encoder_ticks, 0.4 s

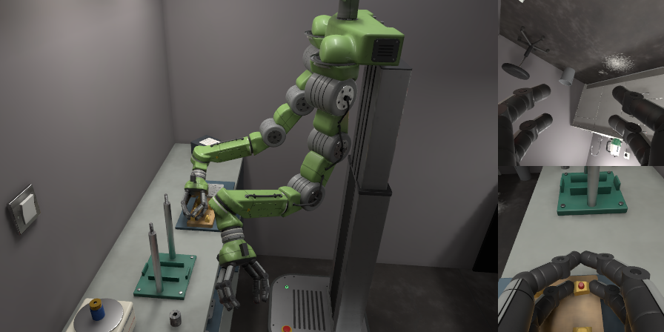R joints -13 23 3 53 80 -86 24, 538 112 838, 1 81 -59, 100 -2 0, 0, tips 18 -6 146, 18 6 146, -18 16 147, -18 -15 146. L joints 40 -7 24 92 98 109 139, 285 611 956, -30 70 -65, -78 -57 -26, 66, tips 18 41 147, 18 -41 147, -18 -41 147, -18 41 147. Torso joints 783. Base. Camera 228 1288 1711, 7 -87 -48, -100 -9 1
1898,2310,2086,2649,2962,1070,2326,0,18,-6,146,18,6,146,-18,16,147,-18,-15,146,2508,1970,2320,3100,3165,3290,3629,66,18,41,147,18,-41,147,-18,-41,147,-18,41,147,783,0,0,2048

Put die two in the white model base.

1898,2306,2092,2657,2962,1064,2335,0,18,-3,145,18,2,144,-18,9,145,-18,-9,145,2508,1970,2320,3100,3165,3290,3629,66,18,41,147,18,-41,147,-18,-41,147,-18,41,147,783,0,0,2048
